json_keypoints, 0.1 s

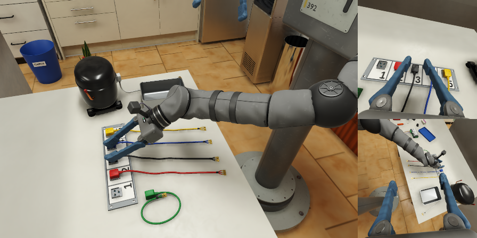R 419 -92 354, 44 52 -73, 89 -34 30, 124. L 806 -1 54, 83 -16 -53, -18 -98 0, 36. Camera 828 480 623, -31 -63 -71, -90 44 1
{"right": {"points": [365.8, -154.6, 442.2, 354.8, -68.1, 332.8, 483.2, -116.9, 376.1]}, "left": {"points": [705.9, 17.6, 118.0, 800.5, -28.9, 54.1, 810.8, 26.6, 54.0]}}

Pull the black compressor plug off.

{"right": {"points": [365.8, -154.6, 442.2, 354.8, -68.0, 332.8, 483.2, -116.8, 376.1]}, "left": {"points": [706.8, 19.8, 105.6, 801.3, -26.9, 41.7, 811.6, 28.6, 41.4]}}
